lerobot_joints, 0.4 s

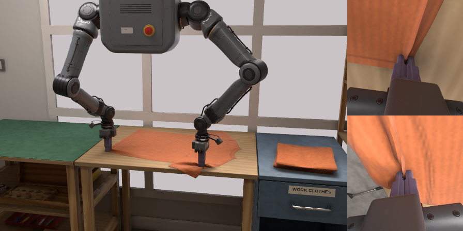R joints -23 49 -52 101 -10 -48 -8, 78 -265 814, 0 1 -100, 99 -14 0, 4. L joints -29 14 -7 95 -20 -62 -67, 205 262 815, 0 0 -100, -99 14 0, 5. Torso joints 751. Base. Camera -1603 -454 1478, 95 19 -24, 19 -98 0
{"right_j1.pos": -23.2, "right_j2.pos": 49.2, "right_j3.pos": -52.1, "right_j4.pos": 101.2, "right_j5.pos": -10.2, "right_j6.pos": -47.7, "right_j7.pos": -7.9, "right_grip.pos": 5, "left_j1.pos": -29.3, "left_j2.pos": 14.5, "left_j3.pos": -6.7, "left_j4.pos": 94.8, "left_j5.pos": -19.8, "left_j6.pos": -62.0, "left_j7.pos": -67.5, "left_grip.pos": 5, "t1.pos": 750.9, "forward.pos": 0.0, "left.pos": 0.0, "turn_left.pos": 0.0}

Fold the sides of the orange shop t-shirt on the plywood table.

{"right_j1.pos": -22.6, "right_j2.pos": 48.9, "right_j3.pos": -51.5, "right_j4.pos": 100.7, "right_j5.pos": -11.5, "right_j6.pos": -47.6, "right_j7.pos": -7.5, "right_grip.pos": 7, "left_j1.pos": -28.5, "left_j2.pos": 14.3, "left_j3.pos": -6.8, "left_j4.pos": 94.0, "left_j5.pos": -19.8, "left_j6.pos": -62.1, "left_j7.pos": -67.5, "left_grip.pos": 7, "t1.pos": 750.3, "forward.pos": 0.0, "left.pos": 0.0, "turn_left.pos": 0.0}
